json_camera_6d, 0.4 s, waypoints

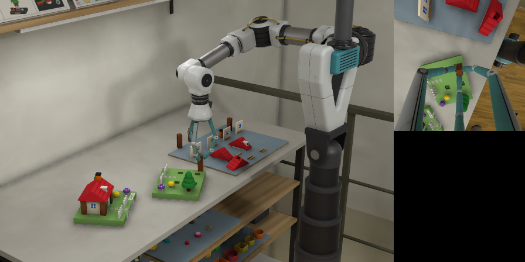R 12 90 2228, 1 93 37, 60 29 -75, 17, tips 0 -16 199, 12 7 199, -13 8 200. Base. Camera 1001, 0 -93 -37
{"arm": {"position": [0.012, 0.090, 2.228], "rotation": [0.802, -0.225, 0.553, 0.597, 0.290, -0.748], "gripper": 0.017, "thumb": [0.000, -0.016, 0.199], "index": [0.012, 0.007, 0.199], "middle": [-0.013, 0.008, 0.200]}, "base": [0.000, 0.000, 0.000]}

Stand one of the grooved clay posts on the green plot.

{"arm": {"position": [0.002, 0.095, 2.231], "rotation": [0.801, -0.221, 0.557, 0.599, 0.293, -0.745], "gripper": 0.003, "thumb": [0.000, -0.012, 0.198], "index": [0.008, 0.003, 0.197], "middle": [-0.009, 0.004, 0.198]}, "base": [0.000, 0.000, 0.000]}
